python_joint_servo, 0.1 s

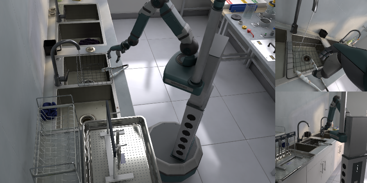R joints -4 36 126 -25 15, 568 63 167, 10 16 -98, 99 -13 8, 51, tips 15 14 124, 24 79 126, 7 80 125. Torso joints 772. Base. Camera -214 1374 1376, 28 -65 -71, -89 -45 7
arm.servo_j([-0.078, 0.634, 2.197, -0.430, 0.261])
arm.gripper.move(0.051)
arm.move_thumb(0.015, 0.014, 0.124)
arm.move_index(0.024, 0.079, 0.126)
arm.move_middle(0.007, 0.080, 0.125)
torso.move(0.772)
base.move(0.000, 0.000, 0.000)

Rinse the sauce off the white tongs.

arm.servo_j([0.031, 0.645, 2.173, -0.377, 0.370])
arm.gripper.move(0.050)
arm.move_thumb(0.015, 0.013, 0.124)
arm.move_middle(0.007, 0.079, 0.125)
